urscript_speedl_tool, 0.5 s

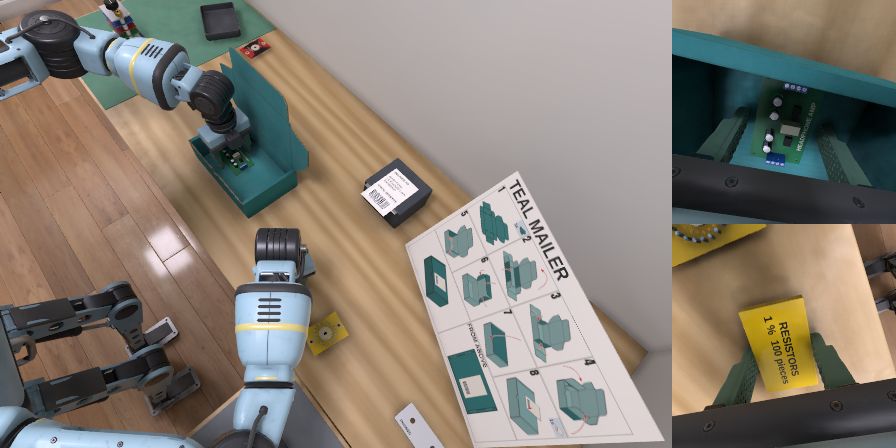R -69 756 224, 0 100 -1, -91 0 -42, 54. L -230 753 566, 0 100 1, 75 0 66, 72. Base. Camera 769, 4 89 45, 100 -5 0

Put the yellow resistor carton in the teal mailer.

speedl(in_tool([-0.016, -0.001, -0.063, 0.00, 0.00, 0.00]), a=5) # right
rq_move(138) # right
speedl(in_tool([0.002, -0.002, -0.084, 0.00, 0.00, 0.00]), a=5) # left
rq_move(88) # left
set_base([0.000, 0.000, 0.000])
